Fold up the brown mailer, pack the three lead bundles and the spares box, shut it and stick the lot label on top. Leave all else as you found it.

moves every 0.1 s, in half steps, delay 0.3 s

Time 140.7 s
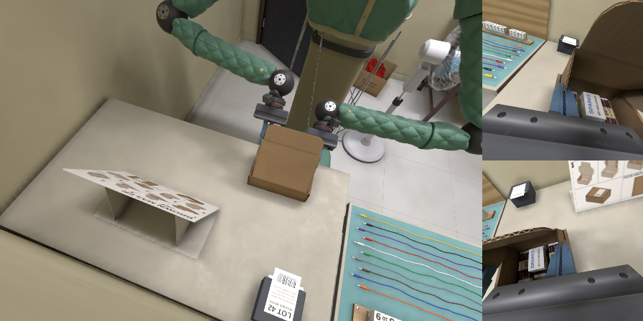C557 R527678380475560424406502533002e441634497 L572685363473533409404498528002e708658383

hold
hold
hold
hold
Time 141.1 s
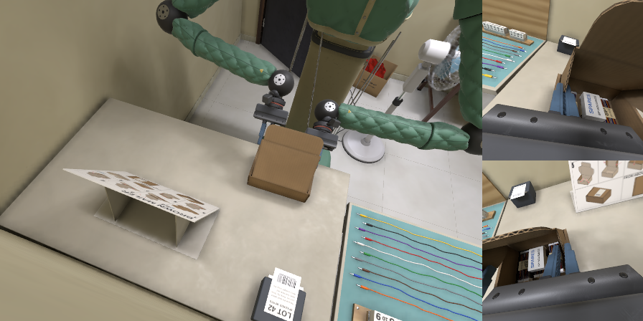C557 R527678381475560424406502533017e441634497 L572685363473533409404498528002e708658383

hold
R503492507500500500503
R513468536e492490508
R520444561503496501509e485480515
R513440555511482504500e469454513
R502450530521466508508e455428502
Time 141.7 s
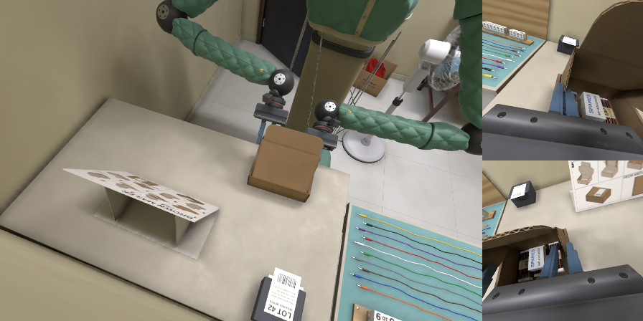C557 R528674385475560424406502533026e440634498 L572685363473533409404498528002e708657383

R490456507529454511500e449406492
R483462496532450514508e448398485
R480460494534446514500e452390479
R482460495536446513508
